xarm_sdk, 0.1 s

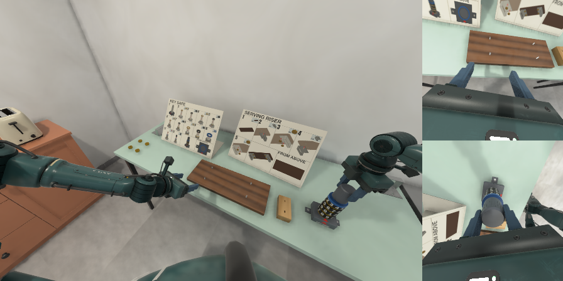R 466 -413 965, -1 -1 -100, -100 -8 1, 45. L 461 163 914, 67 -37 -64, -48 -88 1, 78. Base. Camera 115 13 1403, 79 12 -60, 15 -99 0
right.set_servo_cartesian([466.5, -413.1, 965.3, 179.3, -0.7, -85.3])
right.set_gripper_position(349)
left.set_servo_cartesian([460.9, 163.1, 914.3, 179.4, -49.9, -28.4])
left.set_gripper_position(606)
base.move(0.0, 0.0, 0.0)

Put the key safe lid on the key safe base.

right.set_servo_cartesian([465.4, -412.1, 966.3, 179.6, -1.6, -112.3])
right.set_gripper_position(272)
left.set_servo_cartesian([460.9, 163.2, 914.5, 179.4, -49.9, -28.3])
base.move(0.1, 0.1, 0.0)
